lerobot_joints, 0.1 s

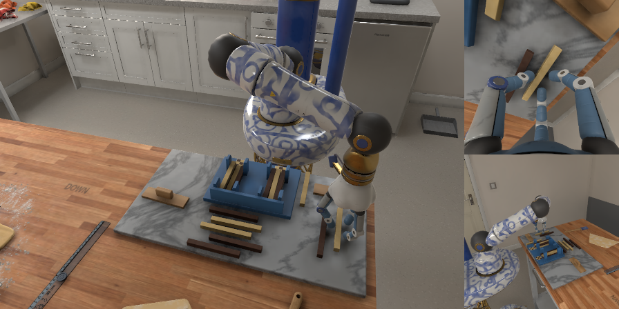R joints -159 -64 -101 98 -65 77 -17, 489 216 32, 0 0 -100, 2 100 0, 29, tips 0 -22 146, 19 11 147, -19 11 147. Torso joints 562. Base. Camera 1013 133 625, -74 -24 -63, -29 96 -3
{"j1.pos": -159.0, "j2.pos": -64.3, "j3.pos": -100.8, "j4.pos": 98.1, "j5.pos": -65.1, "j6.pos": 77.0, "j7.pos": -17.4, "grip.pos": 20, "thumb_x.pos": 0.0, "thumb_y.pos": -22.2, "thumb_z.pos": 146.5, "index_x.pos": 19.2, "index_y.pos": 11.2, "index_z.pos": 146.9, "middle_x.pos": -19.4, "middle_y.pos": 11.3, "middle_z.pos": 146.7, "t1.pos": 562.2, "forward.pos": 0.0, "left.pos": 0.0, "turn_left.pos": 0.0}

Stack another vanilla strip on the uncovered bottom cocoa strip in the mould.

{"j1.pos": -159.1, "j2.pos": -64.6, "j3.pos": -101.2, "j4.pos": 98.2, "j5.pos": -65.5, "j6.pos": 76.6, "j7.pos": -17.2, "grip.pos": 13, "thumb_x.pos": 0.0, "thumb_y.pos": -17.9, "thumb_z.pos": 146.5, "index_x.pos": 14.6, "index_y.pos": 8.4, "index_z.pos": 146.9, "middle_x.pos": -15.8, "middle_y.pos": 8.6, "middle_z.pos": 146.7, "t1.pos": 562.2, "forward.pos": -0.1, "left.pos": -0.1, "turn_left.pos": 0.0}
